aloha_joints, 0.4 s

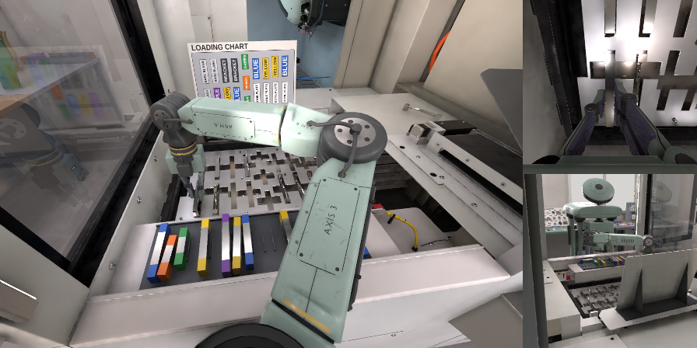R joints 41 109 -86 105 -71 88 65, 689 119 98, 0 0 -100, 0 -100 0, 14. Torso joints 616. Base. Head -8 41. Camera 240 -11 541, 75 -10 -66, -14 -99 0
[0.708, 1.903, -1.505, 1.836, -1.233, 1.544, 1.139, 0.11, 0.616, 0.000, 0.000, 0.000, -0.137, 0.718]

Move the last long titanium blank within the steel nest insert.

[0.704, 1.894, -1.520, 1.836, -1.246, 1.533, 1.138, 0.00, 0.616, 0.000, 0.000, 0.000, -0.136, 0.718]
